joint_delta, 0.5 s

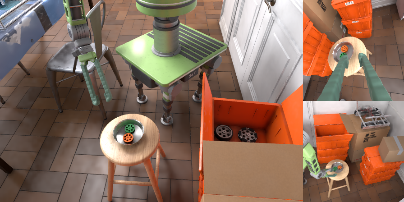R joints -2 86 86 98 37 34, 636 209 614, 17 60 -78, 82 -53 -23, 38. Torso joints 63. Camera 875 911 1318, -41 -55 -72, -77 64 -5

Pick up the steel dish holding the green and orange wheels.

R426599327433450697487
